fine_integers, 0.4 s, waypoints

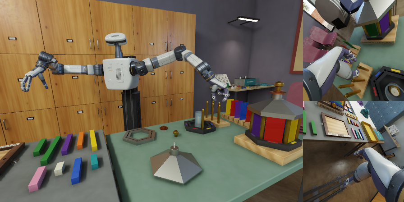R 601 -271 283, 0 0 -100, 100 0 0, 96, tips 15 -12 123, 21 106 124, 4 106 125, -13 107 122, -28 104 102. L 223 816 176, 0 0 -100, -1 -100 0, 29, tips 15 -25 124, 24 -68 125, 6 -69 125, -10 -40 66, -22 -39 60. Base. Camera 1184 739 368, -91 -36 -21, -36 93 -4
60063,-27052,28282,-22216,-22206,-13,9600,1496,-1202,12307,2111,10563,12424,395,10632,12533,-1254,10667,12163,-2813,10436,10223,22347,81632,17594,31406,-224,31,2902,1526,-2488,12420,2379,-6841,12529,606,-6939,12547,-1013,-4045,6598,-2157,-3934,5965,0,0,0

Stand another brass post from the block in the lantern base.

60118,-27049,28292,-22218,-22206,0,9600,1492,-1200,12307,2112,10562,12425,393,10631,12533,-1256,10666,12164,-2814,10434,10224,22141,81800,16127,31425,-213,-14,2940,1453,-2411,12420,2381,-6835,12531,603,-7027,12555,-1005,-4065,6534,-2123,-3903,5868,-6,3,2
